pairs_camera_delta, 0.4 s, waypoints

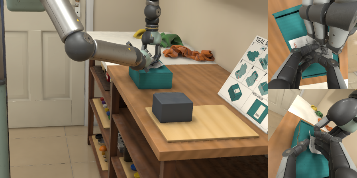R 39 -126 1967, 12 -6 99, 79 -60 -13, 12, tips 0 -16 145, 23 14 147, 0 14 146, -23 14 147. L 78 -125 2016, -3 97 25, -99 -5 11, 0, tips 0 2 141, 23 9 140, 0 -8 146, -23 9 141. Base. Camera 1489, 5 -95 -32

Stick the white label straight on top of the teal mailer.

R: position x=-7 y=-1 z=-2 rotation rx=+0.1 ry=-0.2 rz=+0.1 grip=-1 thumb thumb_x=+0 thumb_y=+1 thumb_z=+0 index index_x=+0 index_y=+1 index_z=+0 middle middle_x=+0 middle_y=+0 middle_z=+0 ring ring_x=+0 ring_y=+1 ring_z=+0 | L: position x=-2 y=+6 z=+2 rotation rx=+0.1 ry=-0.1 rz=+0.4 grip=+1 thumb thumb_x=+0 thumb_y=+3 thumb_z=+0 index index_x=+0 index_y=-9 index_z=+5 middle middle_x=+0 middle_y=+5 middle_z=+0 ring ring_x=+0 ring_y=-9 ring_z=+4 | base forward=+0 left=+0 turn_left=+0.0
